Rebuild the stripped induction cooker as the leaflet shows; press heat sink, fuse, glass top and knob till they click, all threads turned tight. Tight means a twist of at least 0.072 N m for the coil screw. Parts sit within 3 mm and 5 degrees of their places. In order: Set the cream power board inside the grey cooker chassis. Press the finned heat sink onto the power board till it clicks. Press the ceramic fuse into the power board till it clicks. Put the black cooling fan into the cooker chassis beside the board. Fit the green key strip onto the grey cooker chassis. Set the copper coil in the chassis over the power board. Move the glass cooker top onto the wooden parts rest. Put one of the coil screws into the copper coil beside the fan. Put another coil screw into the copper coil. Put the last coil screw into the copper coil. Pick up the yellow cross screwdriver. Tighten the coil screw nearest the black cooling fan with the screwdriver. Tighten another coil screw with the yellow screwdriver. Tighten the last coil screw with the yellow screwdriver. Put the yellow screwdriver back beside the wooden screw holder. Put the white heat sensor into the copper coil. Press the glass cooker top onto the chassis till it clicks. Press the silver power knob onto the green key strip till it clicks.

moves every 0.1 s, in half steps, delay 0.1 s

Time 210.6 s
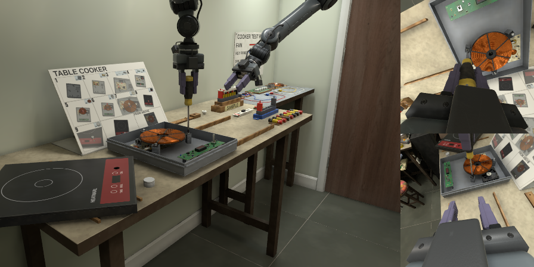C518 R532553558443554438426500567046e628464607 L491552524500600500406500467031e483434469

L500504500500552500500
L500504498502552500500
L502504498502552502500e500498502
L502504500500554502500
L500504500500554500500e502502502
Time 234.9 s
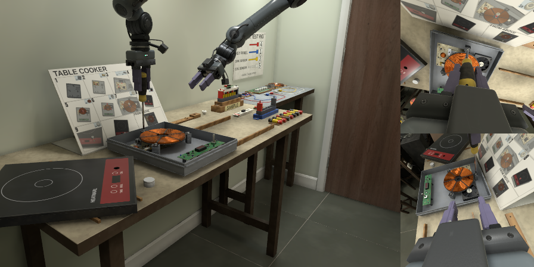C518 R497553562444554438426500567046e594463591 L451551529500600500535500594031e495454475

L498500500500434500500
hold
hold
L500498500500500500500
hold
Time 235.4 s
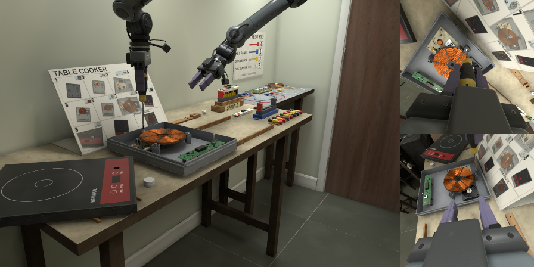C518 R497553562444554438426500567046e594463591 L451551529500600500506500600031e496455475

L500500500
L500502500
L502506500500508500500
L502510500498522498500
L500508502498558498500
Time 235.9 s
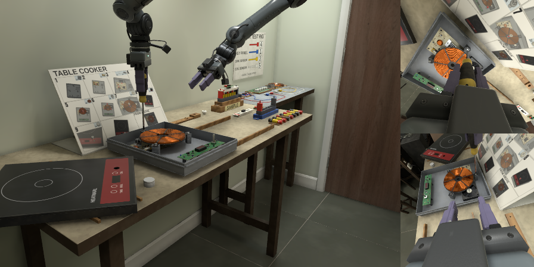C518 R497553561444554438426500567046e594463591 L451552529501600500514500599031e496454476

L502506500500596500500e495482517
L502504498502612500500
L500504498500614500500
L500504498500614502500
L502504498500614502500
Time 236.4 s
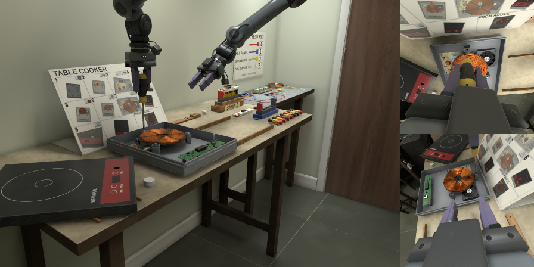C518 R497553562444554438426500567046e594463591 L451552529501600500592499540031e495450480

L500504498500614502500
L500504500500614502500
L498504500500614502500
L498504500500614502500
L500504500500616502500
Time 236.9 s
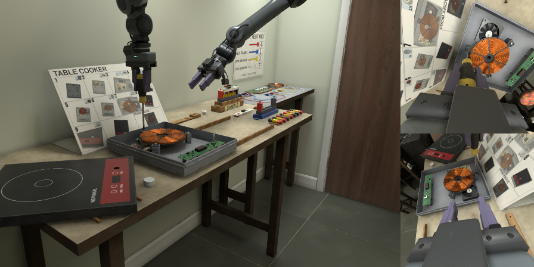C518 R497553562444554438426500567046e594463591 L451552529501600500577499436031e493447481

L500504500500614502500
L500504500500614502500
L500504500502616502500
L500504500502614502500
L500504502500614502500
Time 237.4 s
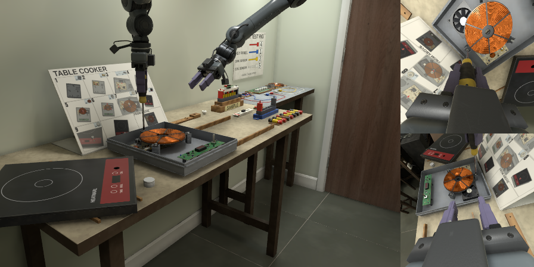C518 R497553562444554438426500567046e594463591 L451552529500600500489500401031e492445481

L500504502500614502500
L500504502500614500500
L500504500500614500500e493478507
L502504500502616502500
L502504500502616502500
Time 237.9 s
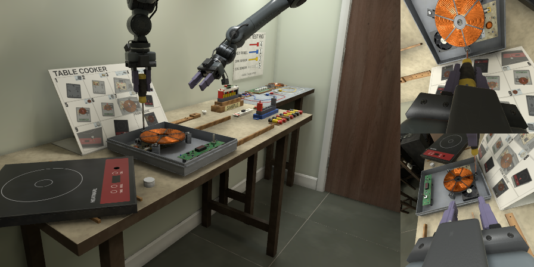C518 R497553562444554438426500567046e594463591 L451552529500600500406500465031e490440483

L500504500500606500500
L500504502500564502500
L502504500500520502500
L500504500
hold
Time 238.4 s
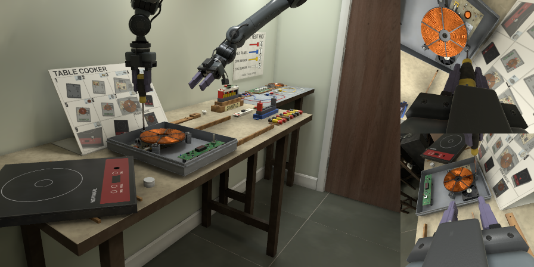C518 R497553562444554438426500567046e594463591 L451552529500600500404500527031e489436484

hold
L500498500500496502500
L500492500500484502500
L500492500500444500500
L500496500500404500500
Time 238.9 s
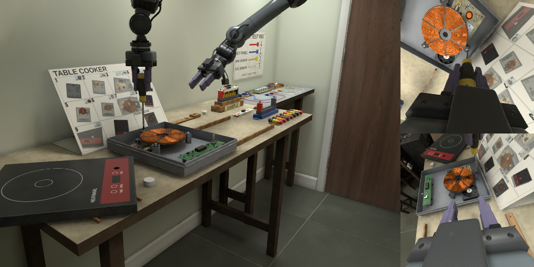C518 R497553562444554438426500567046e594463591 L451551529500600500401500516031e488435483

L500500500500388500500
L500500500500386500500
L500500500500386500500
L500500500500386500500
L498498500500386500500
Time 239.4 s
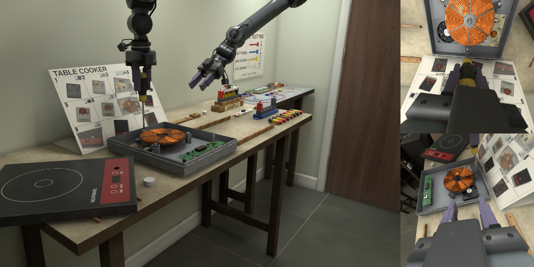C518 R497553562444554438426500567046e594463591 L451551529500600500448500414031e490441481

L500500500500386500500
L500500500500386500500
L500500500500386500500
L500500500500384500500
L502500500500386500500
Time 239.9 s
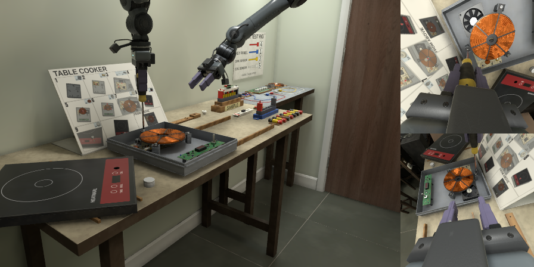C518 R497553562444554438426500567046e594463591 L451551529500600500554500416031e492446480

L500500500500386500500
L500500500500386500500
L500500500500386500500
L500500500500386500500
L500498500500386500500
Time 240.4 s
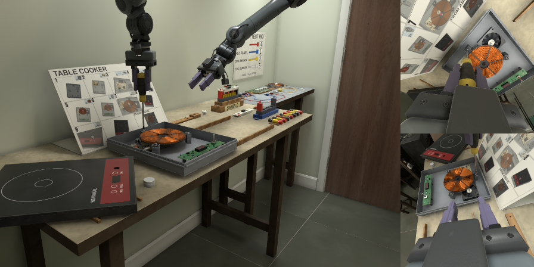C518 R497553562444554438426500567046e594463591 L451551529500600500599500510031e493450478

L500500500500384500500
L500500500500384500500
L500500500500386500500e505510495
L498500502500386500500
L500500502500394500500
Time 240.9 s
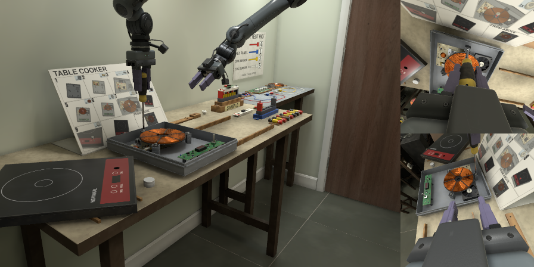C518 R497553562444554438426500567046e594463591 L451551529500600500534500594031e495453476

L502500500500436500500
L500498500502478500500
hold
L500500500
L500502500500502500500
